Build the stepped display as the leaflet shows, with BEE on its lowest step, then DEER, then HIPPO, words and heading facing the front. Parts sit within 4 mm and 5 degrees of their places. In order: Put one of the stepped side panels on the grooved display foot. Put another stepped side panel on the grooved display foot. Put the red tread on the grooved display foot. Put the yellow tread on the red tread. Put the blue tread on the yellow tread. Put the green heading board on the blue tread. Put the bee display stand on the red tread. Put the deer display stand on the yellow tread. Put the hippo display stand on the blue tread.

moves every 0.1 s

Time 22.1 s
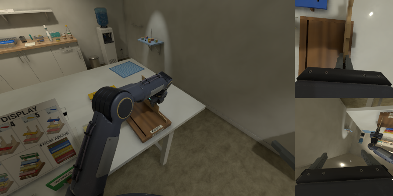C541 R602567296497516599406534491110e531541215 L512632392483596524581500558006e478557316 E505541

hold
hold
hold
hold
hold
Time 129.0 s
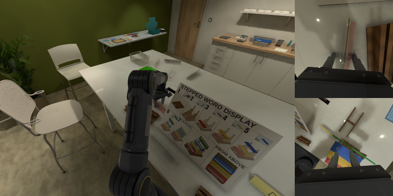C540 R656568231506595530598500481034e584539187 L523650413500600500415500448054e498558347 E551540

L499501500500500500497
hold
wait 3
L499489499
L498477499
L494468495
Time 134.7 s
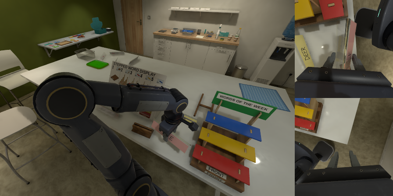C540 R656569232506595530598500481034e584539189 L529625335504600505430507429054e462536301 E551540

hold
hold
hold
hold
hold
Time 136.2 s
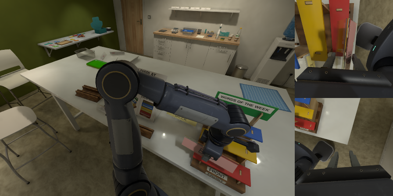C540 R656569231506595530598500481034e584539188 L566619310506599509444511418054e488536315 E551540

L531496478501496499500
L525500484501496499500
L517505492
L511510498500499499500
L506513502500499499500
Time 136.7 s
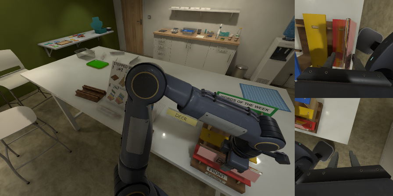C540 R656569231506595530598500481034e584539188 L578621303506599511449513415054e503537316 E551540

L504514504
L502514505
L501514505
L501513505
L501511504
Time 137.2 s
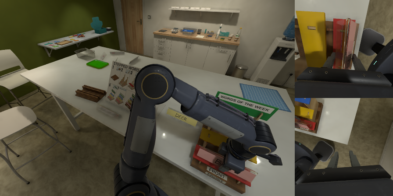C540 R656569231506595530598500481034e584539188 L581629306507599511449513415054e507539318 E551540

L500507502
hold
hold
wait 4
L499500501
L501502502
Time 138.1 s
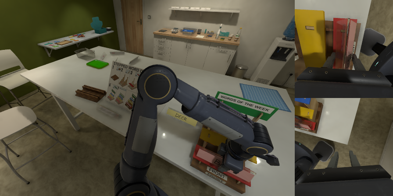C540 R656569231506595530598500481034e584539188 L581631306507599511449513415054e508539318 E551540

L502503502
L501504502
L500504502
L500504502
L500503502
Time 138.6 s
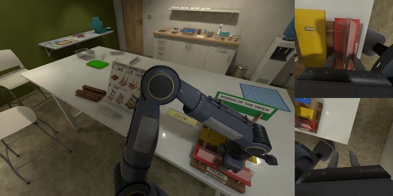C540 R656569231506595530598500481034e584539188 L582633307507599511449513415054e510540319 E551540

L499503501
L499503500
hold
L498499500
hold
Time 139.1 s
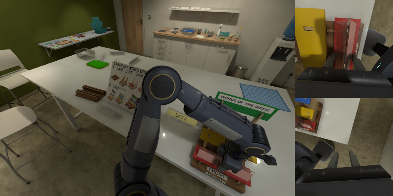C540 R656569231506595530598500481034e584539188 L582634308506599511449513415054e511541319 E551540

hold
L499499500
hold
hold
L499499500500500500504
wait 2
L498500500
hold
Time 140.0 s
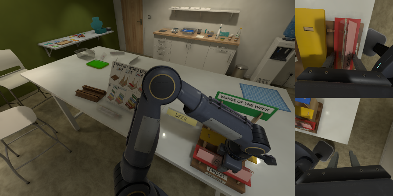C540 R656569231506595530598500481034e584539188 L582634308507599511449513415058e511540319 E551540

hold
hold
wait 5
L497488499
L496476498
L496467497
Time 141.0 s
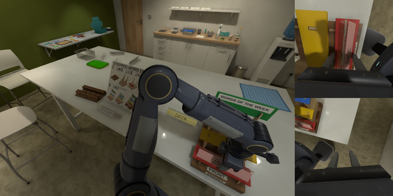C540 R656569231506595530598500481034e584539188 L582629307506599511449513415058e508539318 E551540

L495466498
L488469507499501500500
L480477521
L471488535499501501500
L465497544498501501500
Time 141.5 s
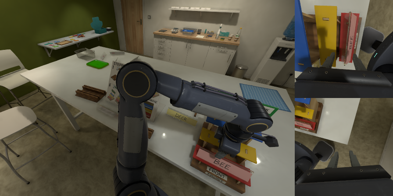C540 R656569231506595530598500481034e584539188 L574616315506599510448512415058e495537317 E551540

L466503547498500501500
L469507550498500501500
L475513551498501502500
L482518551498502502500
L489519553498502502500
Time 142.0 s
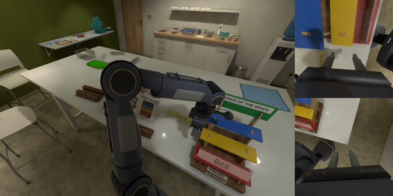C540 R656568231506595530598500481034e584539188 L560620339504600506447507416058e486537319 E551540

L493517554498501502500
L497513556498501501500
L499508558498501501500
L501503554499501501500
L502502548499500501500
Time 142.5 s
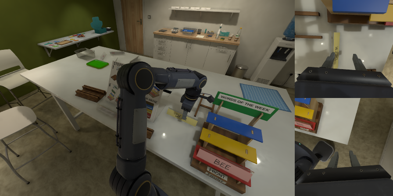C540 R656568231506595530598500481034e584539187 L558627372501600500444501417058e495544332 E551540

L502509538
L501517524500500500500
L500518511
L499515503
L499509499
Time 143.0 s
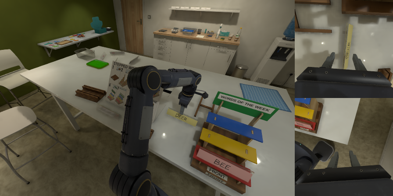C540 R656568231506595530598500481034e584539187 L559635384500600499444500417058e500551339 E551540

hold
hold
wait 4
L500499499
hold
L500499499
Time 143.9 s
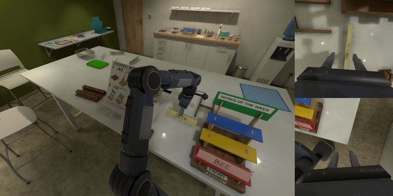C540 R656568231506595530598500481034e584539187 L559636384501600500444500417058e500551339 E551540

hold
hold
L498510499500500500510
L497521499500500501500
L498526499
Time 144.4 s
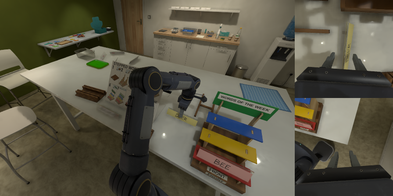C540 R656568231506595530598500481034e584539187 L559642384500600500444499417058e501552340 E551540

L499526499
L499521499
L498516499
L499508499
hold
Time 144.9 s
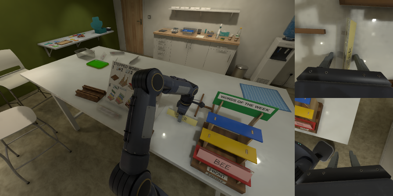C540 R656568231506595530598500481034e584539187 L559650384500600500444500417068e503555343 E551540

hold
hold
L499501500500500500497
hold
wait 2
L499501499500500500497
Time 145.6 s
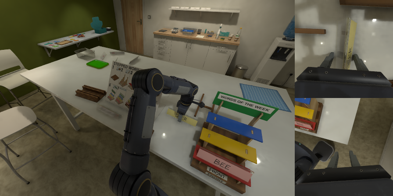C540 R656569231506595530598500481034e584539187 L559650384500600500445500417061e503555343 E551540

hold
L499501499500500500497
hold
L499501499500500500497
hold
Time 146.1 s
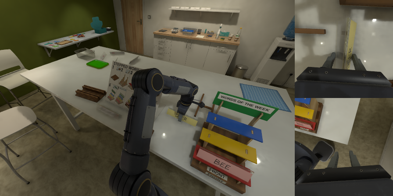C540 R656568231506595530598500481034e584539187 L559650384500600500445500417054e503555343 E551540

L499501499500500500497
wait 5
L499488499
L498474498
L495464491
L490462482501500500500
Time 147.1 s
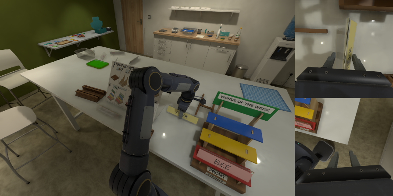C540 R656568231506595530598500481034e584539187 L558641382500600500445500417054e500551339 E551540

L484463469
L479465458501500499500
L476466453501499499500
L478467452501499499500
L485468451502499499500
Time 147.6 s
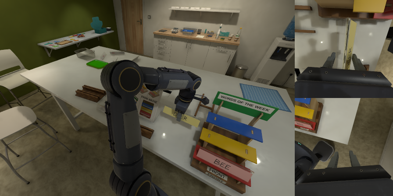C540 R656568231506595530598500481034e584539187 L548623361502600503445503416054e483538321 E551540

L495470450502499498500
L515477453503499498500
L535485459503499498500
L547489462503499499500
L550490464502499499500
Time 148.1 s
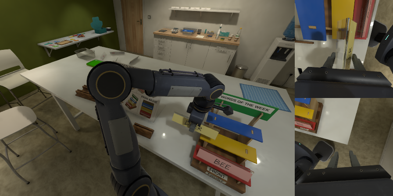C540 R657568231506595530598500481034e584539188 L556612340505600508447510416054e482536315 E551540

L549489464502499498500
L546488465
L539489470501500498500
L533492475
L526499483501500499500
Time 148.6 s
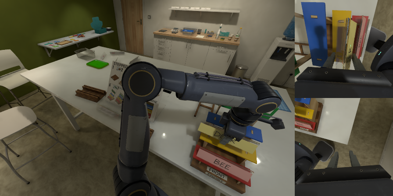C540 R656569231506595530598500481034e584539188 L583606321507599512448514415054e501538319 E551540

L519506491
L511511498
L506514503
L503516505
L502516506
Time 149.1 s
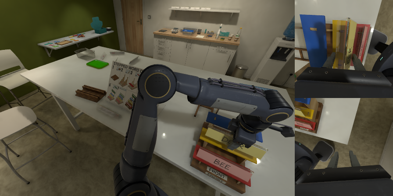C540 R656569231506595530598500481034e584539187 L589612319507599512448514416054e508540320 E551540

L501515506e505505507
L501513505
L500507503
hold
hold
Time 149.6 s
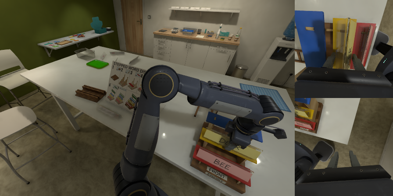C540 R656568231506595530598500481034e584539188 L590618322507599512448514416054e510542322 E551540

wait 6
L498500500
hold
hold
hold
L499500501
L500502502500499499500
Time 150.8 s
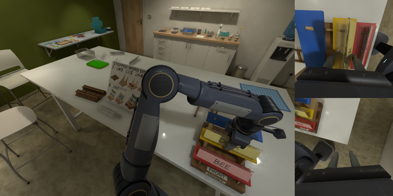C540 R656568231506595530598500481034e584539188 L590619322507599512449514415054e510542322 E551540

L501503503
L501504503
L501504503
L500504502
L499503501
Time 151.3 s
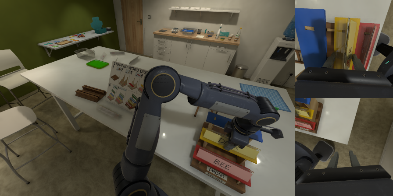C540 R656569231506595530598500481034e584539187 L591621323508599512449515415054e511543323 E551540

L499503500
L499502500
L499499500
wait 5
L498499500500500500504
hold
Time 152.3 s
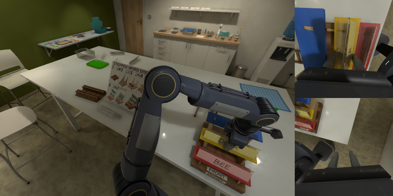C540 R656568231506595530598500481034e584539187 L591621323507599512449514415054e511543323 E551540

L499500500
hold
hold
hold
hold
L498488499
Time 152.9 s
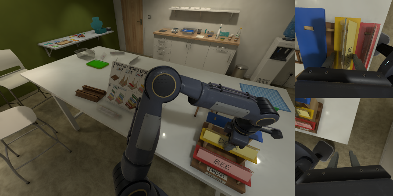C540 R656568231506595530598500481034e584539187 L592621323507599512449514415058e512543323 E551540

L497475497
L495466496
L493465496500498500500
L483472503499492500500
L471482509499485500500
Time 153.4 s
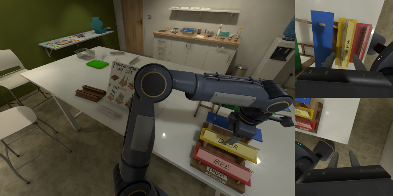C540 R656569231506595530598500481034e583539188 L586605323507599512457514411058e506540320 E551540

L460494517499478500500
L454503521499474500500
L450507523499472500500
L450508523498472501500
L451507522498472501500
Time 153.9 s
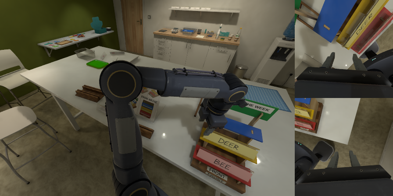C540 R656568231506595530598500481034e584539188 L562607335500599511504511401058e487536316 E551540

L452507522499473500500
L451507522499473500500
L451507522499472500500
L451507522499471500500
L451507522499472500500
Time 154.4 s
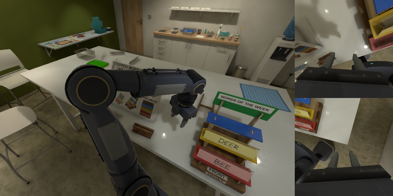C540 R656568231506595530598500481034e584539188 L539611346496600509549509413058e472535308 E551540

L452507522499473499500
L451507522499472499500
L452507522500472499500
L452507522500472500500
L452507521499473500500
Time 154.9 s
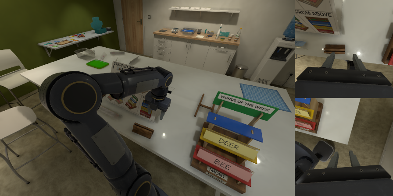C540 R657568231506595530598500481034e584539188 L510616359494600504589507454058e464535300 E551540

L452507522499472499500
L453507522500472499500
L453506521501473499500
L452507522500472499500
L451507522500472499500
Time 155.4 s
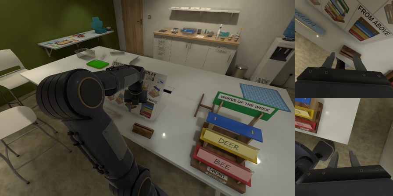C540 R657568231506595530598500481034e584539188 L487619370496600500600504500058e466534300 E551540

L454507522500473499500
L453507522501473499500
L453507522501473500500
L452507522501472500500
L453507522501472499500
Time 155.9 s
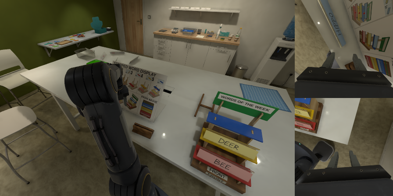C540 R657568231506595530598500481034e584539187 L459624383498600499584502555058e472536310 E551540

L454507521501473499500
L456507520501475499500
L459508519501476499500
L468514515501481500500
L478520509501487500500
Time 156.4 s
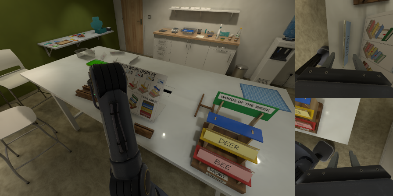C540 R657568231506595530598500481034e584539187 L440629393500600499556501583058e475543328 E551540

L489520504
L497516501
L500509499500500500500
L500502498
hold
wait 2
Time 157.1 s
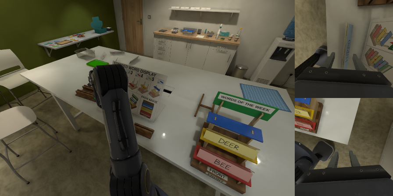C540 R657568231506595530598500481034e584539187 L437636394500600500552500586058e474546332 E551540

hold
hold
L500499498
L501499498
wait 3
L499510500500500500510
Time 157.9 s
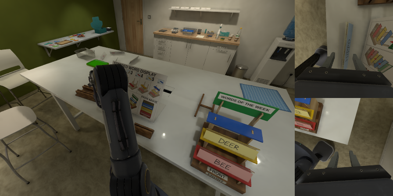C540 R657568231506595530598500481034e584539187 L438636394500600500552500586058e474546332 E551540

L499521500
L499526500
L499525499501500500500
L499521499
L500515499
